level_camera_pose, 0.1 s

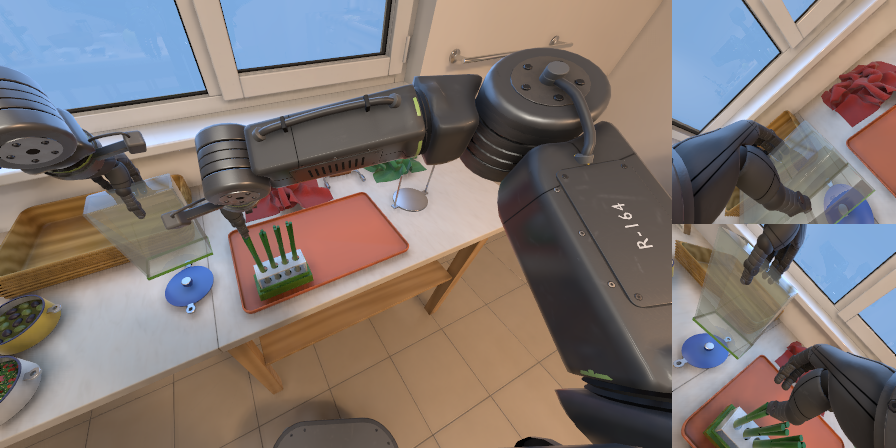R -171 328 299, 0 100 0, -53 0 85, 21, tips 12 22 105, 20 56 105, 6 56 106, -8 34 55, -18 32 50. L -336 277 317, 0 100 0, 48 0 -88, 51, tips 14 -2 105, 18 -66 105, 3 -66 105, -10 -65 103, -23 -72 92. Base. Head -3 47. Camera 533, 0 73 68, 100 0 0
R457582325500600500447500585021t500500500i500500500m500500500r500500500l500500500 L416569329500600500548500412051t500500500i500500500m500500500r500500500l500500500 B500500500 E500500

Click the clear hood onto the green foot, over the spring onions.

Rt500501500 L416569329500600500548500412036t500485500i500509499m500504499r500504499
